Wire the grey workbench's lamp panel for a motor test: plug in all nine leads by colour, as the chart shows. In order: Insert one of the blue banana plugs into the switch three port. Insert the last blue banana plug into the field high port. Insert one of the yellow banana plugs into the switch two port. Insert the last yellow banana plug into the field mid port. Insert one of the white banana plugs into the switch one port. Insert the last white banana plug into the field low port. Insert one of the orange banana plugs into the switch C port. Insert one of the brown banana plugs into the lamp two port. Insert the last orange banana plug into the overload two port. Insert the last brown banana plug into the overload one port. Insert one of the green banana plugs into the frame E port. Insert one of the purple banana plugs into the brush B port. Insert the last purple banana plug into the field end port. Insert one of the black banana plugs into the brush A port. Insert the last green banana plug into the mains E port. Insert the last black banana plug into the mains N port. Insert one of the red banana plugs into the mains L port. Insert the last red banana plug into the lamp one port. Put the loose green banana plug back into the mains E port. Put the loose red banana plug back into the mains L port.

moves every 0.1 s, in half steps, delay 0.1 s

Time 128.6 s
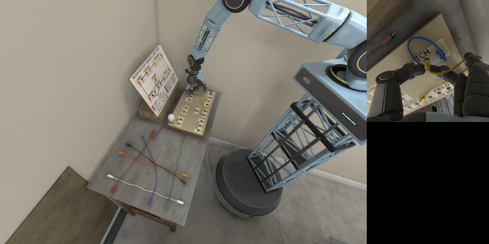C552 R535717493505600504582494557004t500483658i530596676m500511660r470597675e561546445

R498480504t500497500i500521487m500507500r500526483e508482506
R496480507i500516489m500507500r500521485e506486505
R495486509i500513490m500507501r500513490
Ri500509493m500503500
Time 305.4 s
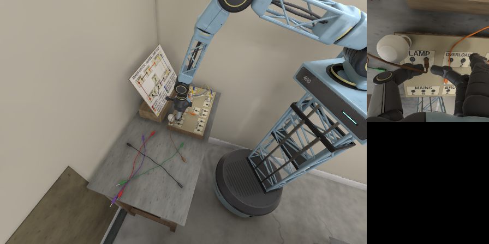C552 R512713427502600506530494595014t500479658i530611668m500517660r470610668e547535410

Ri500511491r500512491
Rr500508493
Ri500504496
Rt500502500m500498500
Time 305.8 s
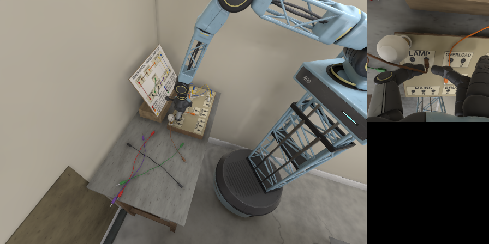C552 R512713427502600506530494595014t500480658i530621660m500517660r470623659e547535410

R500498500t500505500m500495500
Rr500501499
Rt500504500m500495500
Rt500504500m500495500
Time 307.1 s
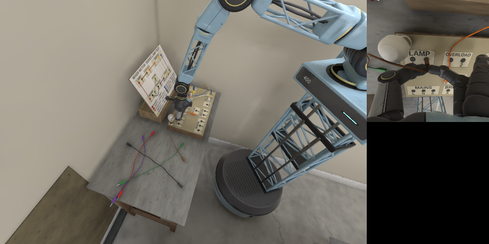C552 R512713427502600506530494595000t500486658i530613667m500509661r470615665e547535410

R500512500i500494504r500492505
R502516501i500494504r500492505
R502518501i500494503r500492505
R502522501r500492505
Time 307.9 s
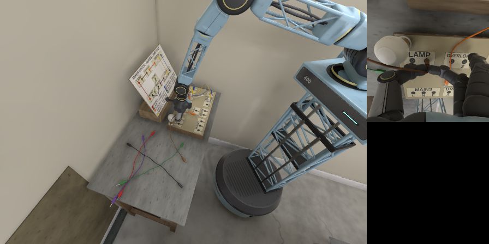C552 R511715427502600506530494595001t500486657i530601674m500510660r470597675e546538410

hold
Ri500497501m500476486r500498500
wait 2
R502522501t500512494i500502499m500479488r500503499
R502520501t500504498i500514492m500491495r500512494
R502516501t500494502i500521488m500506500r500522488
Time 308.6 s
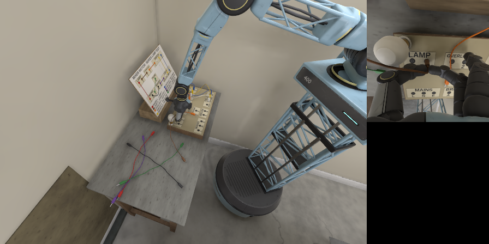C552 R511715427502600506530494595001t500486656i530596676m500510659r470596675e546538410

R502510501t500490502i500519488m500511501r500521487
R507500499t500489503i500516489m500513502r500516489
R513490496t500488504i500512491m500512503r500512491
R523480489t500490504m500504501
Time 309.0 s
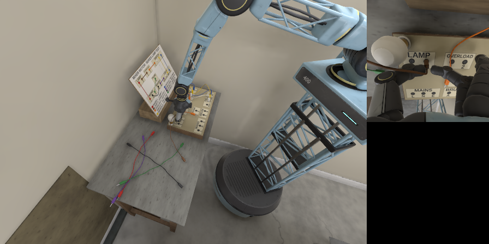C552 R512715427502600506531494595018t500479657i530619662m500520660r470618662e547537410

R532468489t500497501e508462497
R542456497500502496500t500501500m500498500e513452505
R546452510498504486500t500503499
R551458532494508472500m500499500
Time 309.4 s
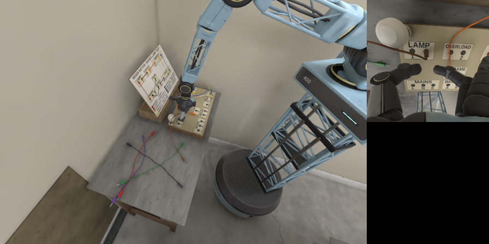C552 R519708426504600506531493595025t500474658i530625657m500522660r470625657e549528410

R553470551490514461500
R545490561484516456500
R536512557479516458500
R525530539480512468500
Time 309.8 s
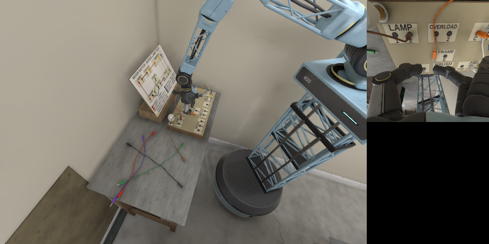C552 R529704436529596498537490592022t500476658i530625657m500522660r470625657e552533423

R513536522485508477500
R507530508491504487500
R502522501494502495500
R499510502
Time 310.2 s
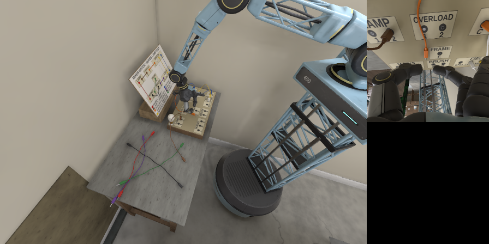C552 R532710440542590488541493591022t500476658i530625657m500522660r470625657e552545429

hold
hold
hold
hold
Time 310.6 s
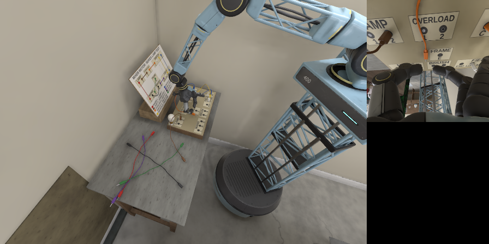C552 R532711440542590487541494591022t500476658i530625657m500522660r470625657e552545430

R500512500
R501524498500498500500
R501540498500496500500e496538503
R501546498500494500500e496542500
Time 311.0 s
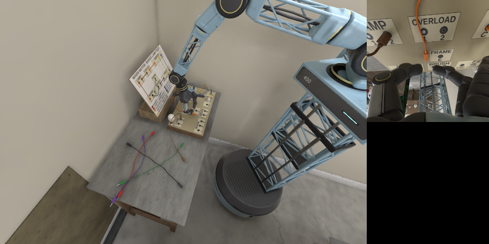C552 R532714440542590488540494591022t500476658i530625657m500522660r470625657e551549430

R503544499e497540501
R500532500502498501500e498526499
R500520500e498518499
R500512500
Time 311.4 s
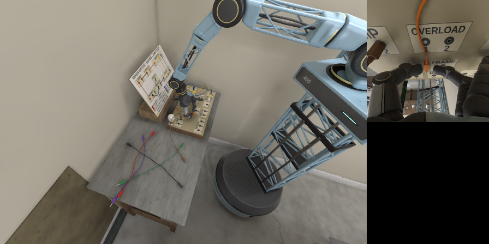C552 R532722440543590489538493592022t500476658i530625657m500522660r470625657e551556430

hold
Ri500502498
hold
Rt500499502
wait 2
R502508501t500502501i500499500m500496500
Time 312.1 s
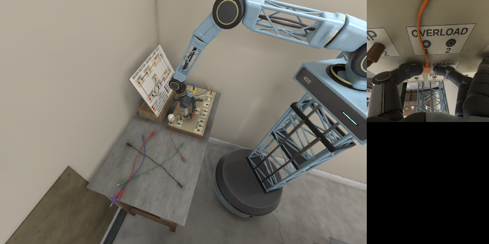C552 R532722440542590489538494592022t500477657i530625656m500522660r470625657e551556430

Rt500504501m500495500
Rm500495500
Rt500503501m500495500
Rt500503501m500495500
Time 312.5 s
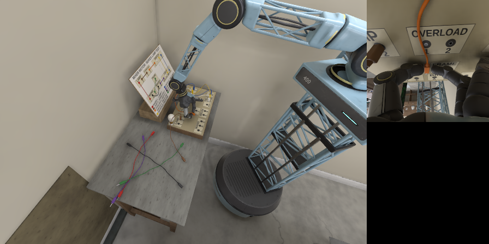C552 R532722440542590489538493592013t500480657i530623658m500516660r470625657e551556429

Rm500495500
Rt500503501m500495500
Rt500499500m500497498
Rt500502499i500499501m500493496r500497503
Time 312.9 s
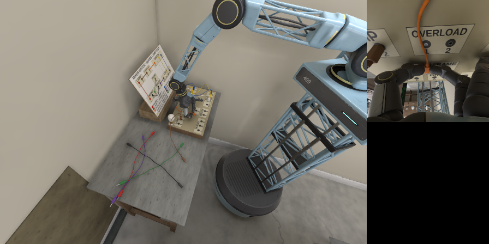C552 R532722440542590490538493592008t500481657i530623659m500513661r470625657e551556429

Rt500505497i500495504m500489493r500493506
Rt500507497i500491507m500489493r500493506
R503506499t500508497i500489509m500488493r500492506
R501502498i500489509m500489494r500492506
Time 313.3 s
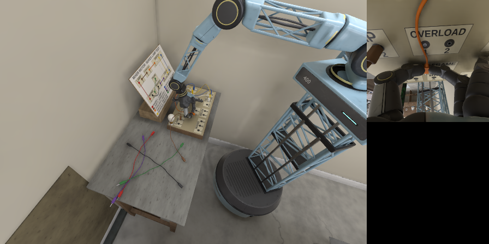C552 R532722440543590491538491592006t500482656i530620661m500511659r470618663e550556428

R502494496i500489508m500488494r500492506
R503480495r500492505
R502464496r500492505
R499456497i500492505r500493504
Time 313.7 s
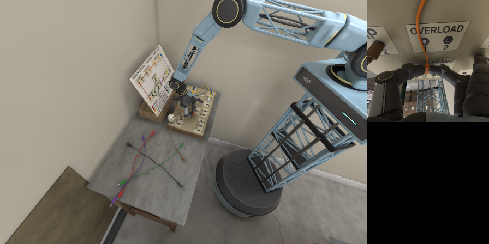C552 R532718440543590490538492592006t500482656i530610669m500511660r470607670e551552428

R500456500t500505499i500492505m500492496r500492505
R500472500t500503500i500492505m500495498r500493504
R500488500t500503499i500494503
hold
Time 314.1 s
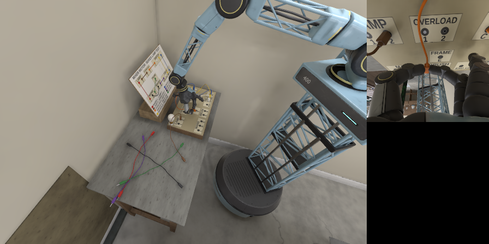C552 R532712440542590489538493592007t500482658i530601674m500512660r470600675e551547429

Ri500498501r500498500
Ri500497501
Ri500496501r500498501
Ri500497501r500497501
Ri500497501
hold
R499498502502502505500
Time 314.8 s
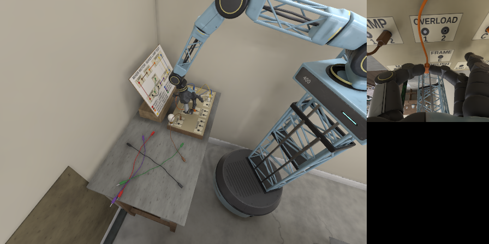C552 R532712440543590489538493592007t500482657i530596676m500512660r470594676e552547429

R498496504505504512500
R495494506512510522500
R494492508516514530500
R490490511519518539500t500504497m500493496
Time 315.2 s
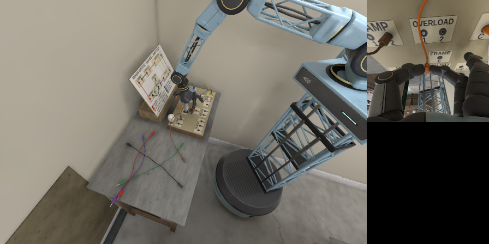C552 R531712441532594492543493590007t500482657i530595676m500512660r470594676e553539429

R491488513520522544500t500505497m500492495
R490488515521524547500t500506497m500491495
R490488515523524548500t500507497m500490494
R489488512523522548500t500507496m500488493
